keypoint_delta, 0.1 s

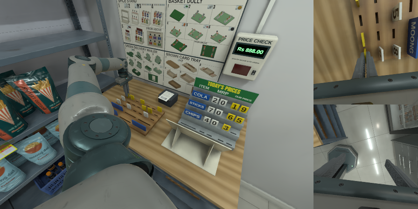R 552 288 -196, 0 100 0, 54 0 -84, 128. L -242 590 813, 0 100 0, -54 0 -84, 5. Base. Head 57 41. Camera 639, 0 65 76, 100 0 0

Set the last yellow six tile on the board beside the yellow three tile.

R500500500500500500500500500 L500487500502499505497499497 B500500500
